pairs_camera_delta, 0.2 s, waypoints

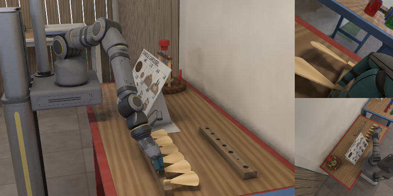R 42 219 1035, 31 87 39, 24 32 -92, 0, tips 12 30 104, 13 48 106, 5 37 58. Base. Camera 594, -2 -94 -34

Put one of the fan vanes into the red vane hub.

position x=+1 y=-6 z=-3 grip=+1 thumb thumb_x=+1 thumb_y=+10 thumb_z=-3 index index_x=+2 index_y=-10 index_z=-4 middle middle_x=+0 middle_y=+0 middle_z=-3 | base forward=+0 left=+0 turn_left=+0.0
